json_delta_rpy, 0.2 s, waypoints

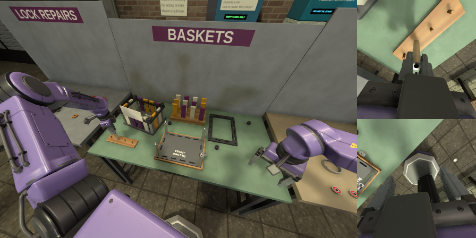R 425 -178 1054, 0 0 -100, -36 -93 0, 94. L 372 630 909, 0 0 -100, -71 -71 0, 17. Base. Camera 123 36 1505, 63 31 -71, 45 -90 0

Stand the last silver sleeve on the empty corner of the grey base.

{"right": {"rotation": {"roll": 0.0, "pitch": 0.0, "yaw": 0.1}}, "left": {"position": {"x": 0.1, "y": 0.1, "z": 20.3}, "grip": 0.00}}
